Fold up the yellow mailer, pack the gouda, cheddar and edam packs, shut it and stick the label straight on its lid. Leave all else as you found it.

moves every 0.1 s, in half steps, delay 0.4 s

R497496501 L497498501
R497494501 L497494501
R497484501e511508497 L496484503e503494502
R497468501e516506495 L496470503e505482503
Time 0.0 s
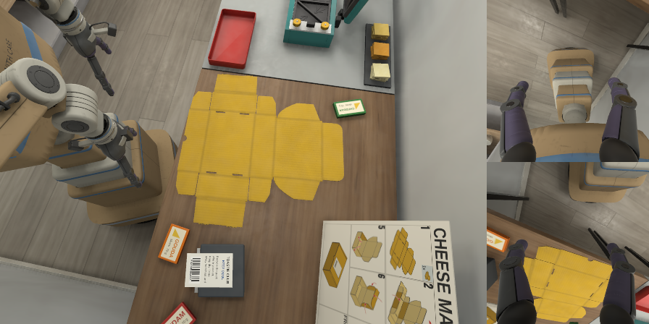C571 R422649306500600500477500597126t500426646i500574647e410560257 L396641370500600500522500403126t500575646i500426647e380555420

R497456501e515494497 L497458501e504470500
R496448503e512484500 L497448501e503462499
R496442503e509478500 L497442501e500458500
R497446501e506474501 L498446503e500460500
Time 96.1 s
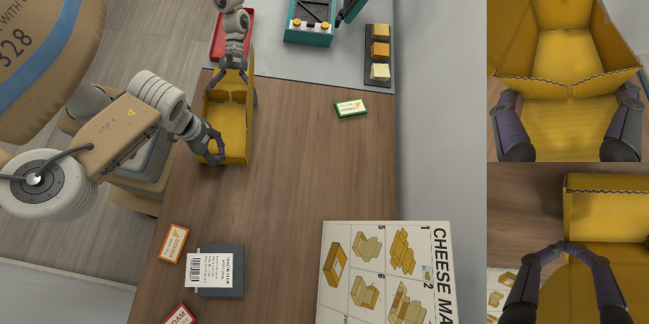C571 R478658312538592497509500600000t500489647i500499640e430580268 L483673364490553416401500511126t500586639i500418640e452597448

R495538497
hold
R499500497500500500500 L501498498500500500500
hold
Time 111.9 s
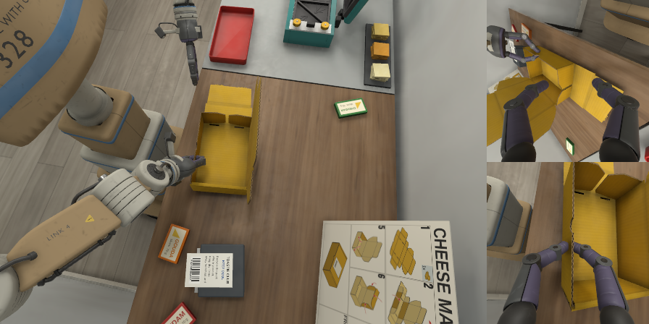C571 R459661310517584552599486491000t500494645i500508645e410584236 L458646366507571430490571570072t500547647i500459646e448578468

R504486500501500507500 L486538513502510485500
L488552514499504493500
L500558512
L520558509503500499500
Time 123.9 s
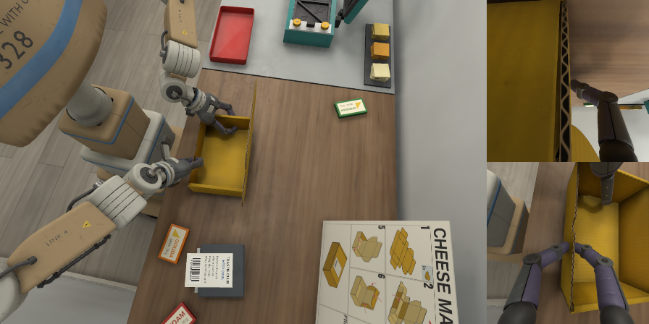C571 R457666310526582552596475491000t500496644i500509645e406589234 L486674342564576491513501599002t500509643i500490643e453602404

hold
hold
L498502503499500497500t500477486i500532480
L498504503500500496500t500482491i500525487
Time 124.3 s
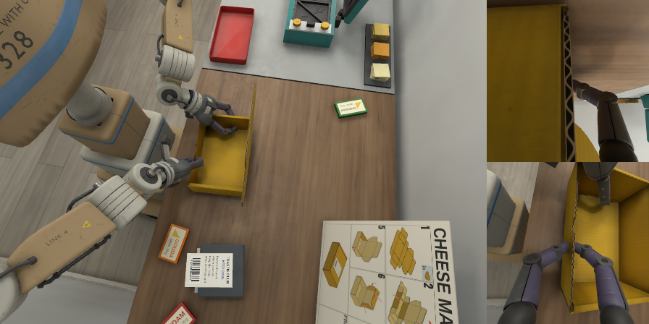C571 R457666310526582552596475491000t500496644i500509645e406589234 L486674342570571491512500599002t500509643i500490644e452603403

L498508503498498495500t500487494i500517492
L498510503499498493500t500490496i500513495
L497512505500500491500t500492496i500510496
L497514505499500490500t500493497i500508497
L495516504499498490500t500495498
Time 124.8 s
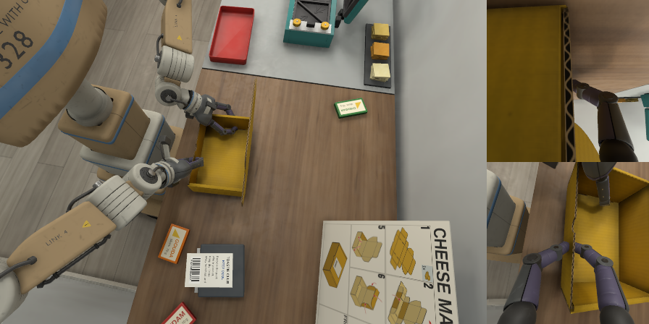C571 R457666310526582552596475491000t500496644i500509645e406589234 L486674342571570491512500599003t500509643i500490644e452602403

L495516504500498488500t500495498i500507497
Lt500496499
L495518504i500506498
L495518504501500487500t500496499i500505498
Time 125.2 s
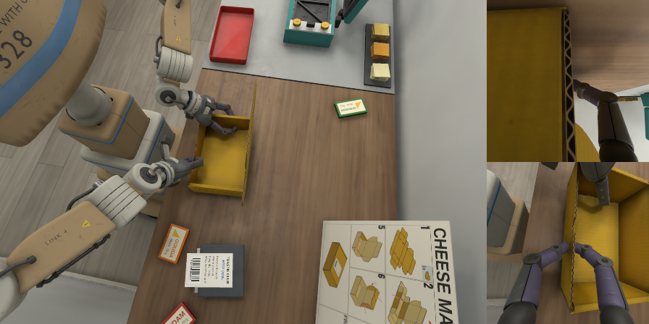C571 R457666310526582552596475491000t500496644i500509645e406589234 L486674342572569491512501599004t500510644i500489644e452602402

hold
Lt500496499
Li500504499
Rt500508496i500482492 L495516504500498488500t500497499i500503499
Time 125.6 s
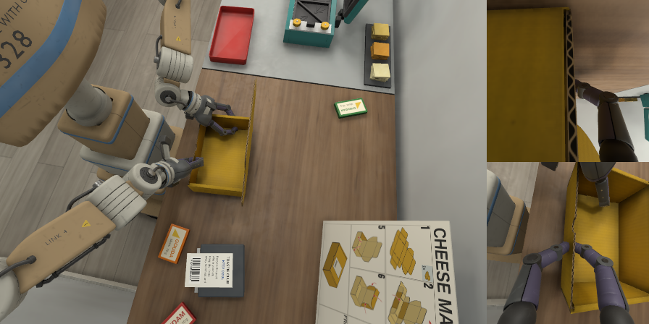C571 R457666310526582552596475491000t500496644i500509645e406589234 L486674342572569491511501599005t500511644i500489644e452602402

R495506497t500503499i500494498 L495506504501498494500t500499500i500501500
R494504494497502501500t500499500i500501500 L496490507499502502500t500501500i500499500
R495500493497504501500t500497500i500502500 L492458509490512510500t500503500i500497500
R494492494499504502500t500495500i500504500 L489424515479520518500t500505500i500496500
R495486497t500487501i500509500e500486496 L487410532473522519500t500509501i500491501e536462607
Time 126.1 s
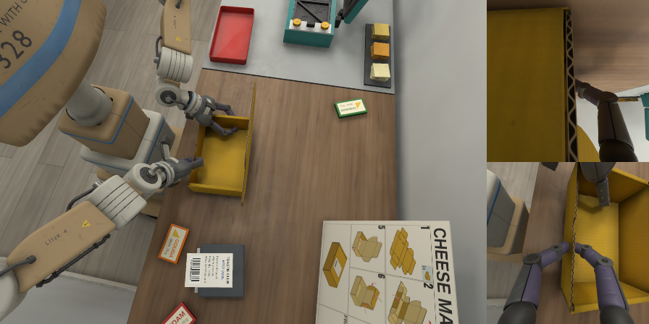C571 R457666310526582552596475491000t500496644i500510645e406589234 L486674342571570491511501599005t500511645i500489644e452602402

R497482496498502499500t500489501i500507500e503484495 L488414550474522518500t500508501i500491501e530452618
R502456485493496496500t500491501e504466489 L492426567479516513500t500517501i500480502e517450620
R504430472486486492500t500496501i500501501 L499440575483512509500t500527501i500471501e501456620
R509430452476472486500 L515454584493504505500t500524500i500477500e493458606
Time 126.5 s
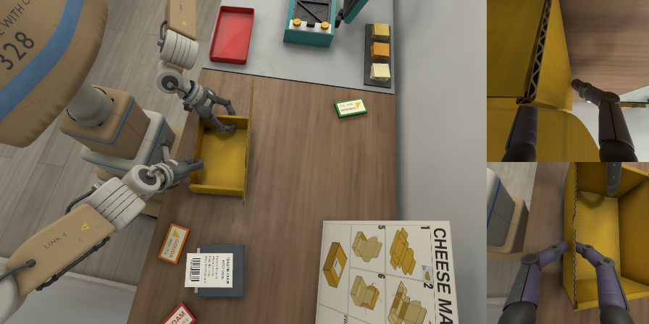C571 R456666308526582550596476490004t500493644i500513646e405589233 L485667343563576481518509598012t500515645i500486645e455602412

R509450431464460482500t500493500i500507500 L531468588499496502500e488462587
R502466414456452480500t500481500i500519500 L548478586505490498500i500495500
R493476407452446482500t500471500i500529500 L562486585512486495500
R483484399448442482500t500465500i500535500 L578492581516482493500
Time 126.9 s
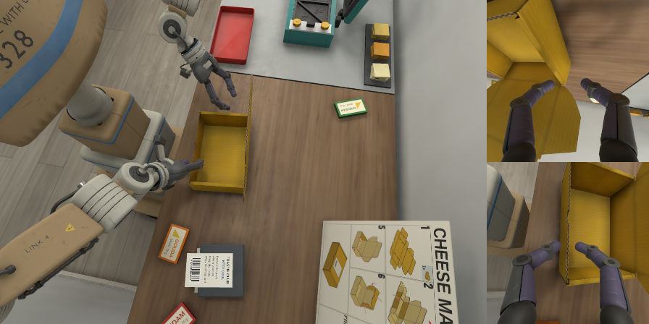C571 R457658305527584547596472495023t500480646i500520646e405582230 L483652355552577462529526592053t500535647i500465647e459592437

R474490398445438483500t500471500i500531499 L583496569518480492500
R462498401445438487500i500520499 L554498542513486493500
R455506404446440490500t500493499e478476483 L519498515
R453514412449444492500
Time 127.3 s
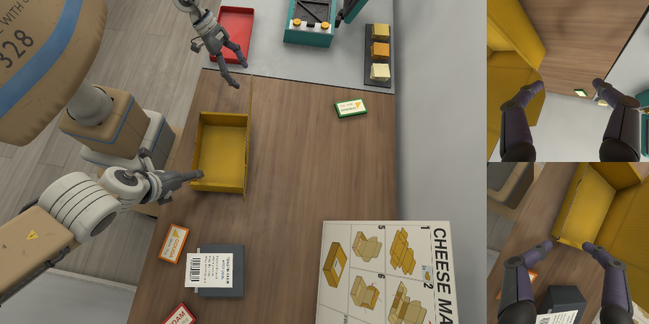C571 R457650288526591531586464535058t500461646i500536647e405570227 L493648373554578468524523594080t500548646i500452647e456585452

R456524423456450493500t500499500 L497496501
R468548443466464495500
R478566462477476496500
R487548481
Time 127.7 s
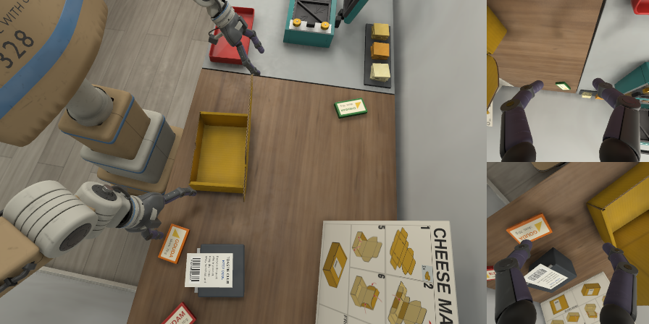C571 R451650266528596506557478579117t500433646i500567647e400564223 L505648383560578479515514598080t500549646i500452647e457583453

hold
R496498503500500500500
R498496503
hold
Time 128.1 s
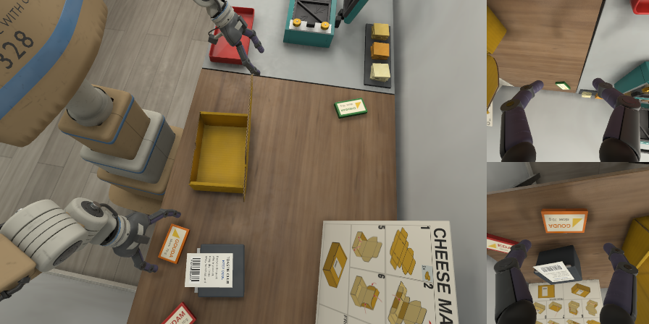C571 R444659253532594491532498595119t500432646i500567647e394568220 L505647383560578480515514598080t500549646i500452647e457583453

hold
R501498503
R500496504 L498498503
hold
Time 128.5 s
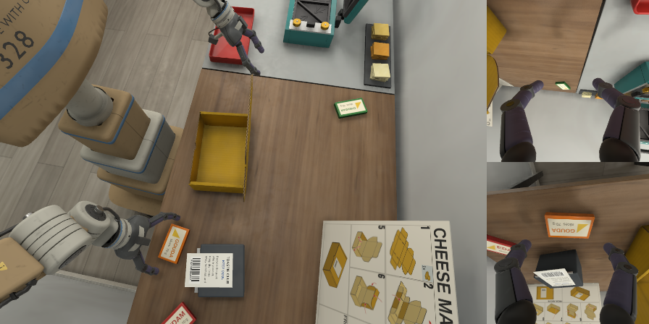C571 R444662252532594490531500595119t500432646i500567647e394569220 L505647383560578480515514598080t500549646i500452647e457583453

hold
hold
R499528502t500502500i500498500 L497498501
R499556502t500506501i500492502
R500560500t500502500i500499500
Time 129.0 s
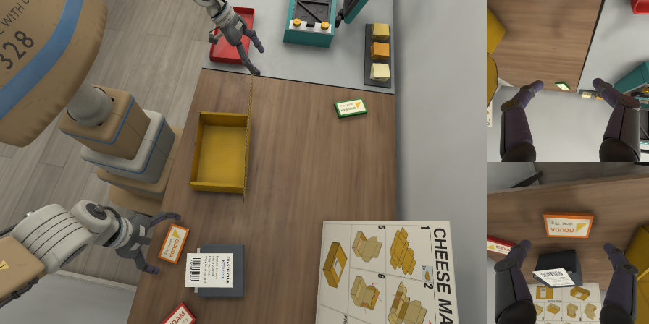C571 R444662253532594490531499595119t500432646i500567647e394569220 L505647383560578480515514598080t500549646i500452647e457583453

R497552501t500504501i500495501e508526511
R497530501t500501499i500499499
R497510501t500501500i500497500
Rt500500499i500501499
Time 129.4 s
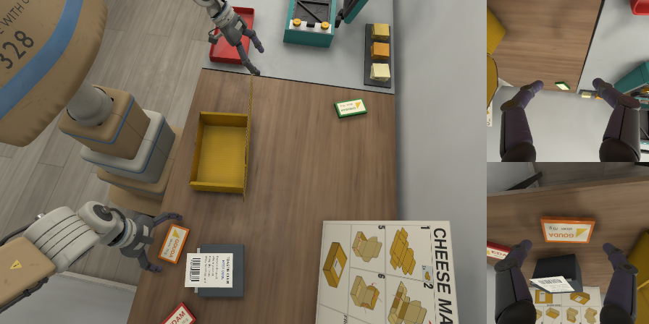C571 R444668253532594490531500595114t500434646i500565647e395573221 L505648384560578480515514598080t500549646i500452647e457583453

Rt500503500i500496500
Rt500504500i500497500
Rt500511500i500489500
Rt500509500i500495500
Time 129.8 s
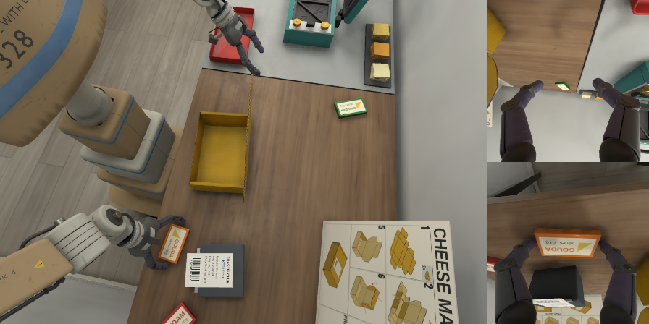C571 R444675253532594490531500595108t500437646i500561647e395576222 L505648384560578480515514598080t500549646i500452647e457583453

Rt500501500i500496500
Rt500502501i500492501
Rt500505501i500487501
Ri500489501
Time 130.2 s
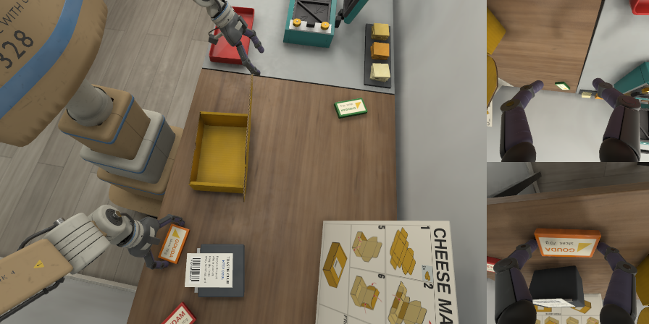C571 R444675253532594490531499595093t500445646i500554647e395576222 L505648384560578480515514598080t500549646i500452647e457583453

Rt500511500i500487500
hold
hold
R499446502
R501398503
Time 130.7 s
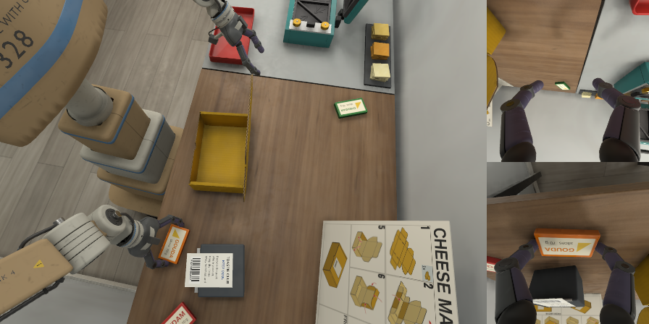C571 R444675253532594490531500595090t500445647i500552648e395576222 L505648384560578480515514598080t500549646i500452647e457583453

R506388510498498499500
R513404521
R526422535499494502500
R537438548499492502500e557462530
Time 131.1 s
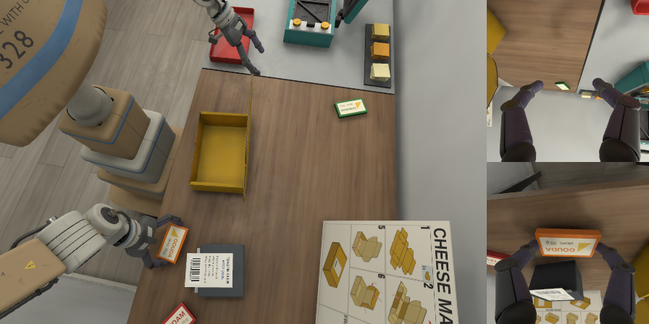C571 R444668253533594490531499595089t500446647i500552647e395574221 L505648383560578480515514598080t500549646i500452647e457583453

R551462565500490500500e570472551
R559482579500486500500
R564498591500486500500
R562506597500486500500
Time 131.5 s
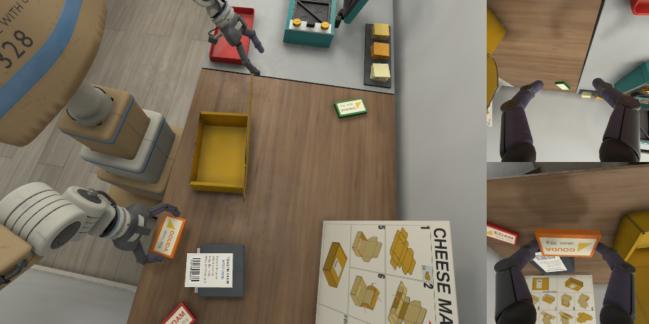C571 R449650258533594491527500596089t500446647i500552647e398564222 L505648383560578480515514598080t500549646i500452647e457583453

R559508604500488500500
R552508607501490498500
R546508611501492498500e555510602
R540508612501492498500e546508602
